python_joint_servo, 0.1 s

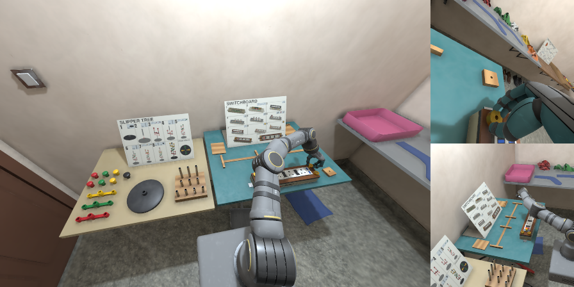R joints 14 77 -70 56 34 65 68, 407 -456 69, 1 1 -100, -56 -83 -1, 16, tips 11 24 104, 21 53 106, 5 53 105. Torso joints 518. Base. Head -10 44. Camera 21 144 695, 71 -12 -69, -17 -98 0
arm.servo_j([0.249, 1.337, -1.225, 0.972, 0.591, 1.137, 1.191])
arm.gripper.move(0.016)
arm.move_thumb(0.011, 0.024, 0.104)
arm.move_index(0.021, 0.053, 0.106)
arm.move_middle(0.005, 0.053, 0.105)
torso.move(0.518)
base.move(0.000, 0.000, 0.000)
head.move(-0.173, 0.766)

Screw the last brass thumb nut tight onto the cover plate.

arm.servo_j([0.404, 1.429, -1.254, 0.633, 0.580, 1.433, 1.493])
arm.gripper.move(0.001)
arm.move_thumb(0.016, 0.041, 0.099)
arm.move_index(0.019, 0.042, 0.103)
arm.move_middle(0.005, 0.046, 0.102)
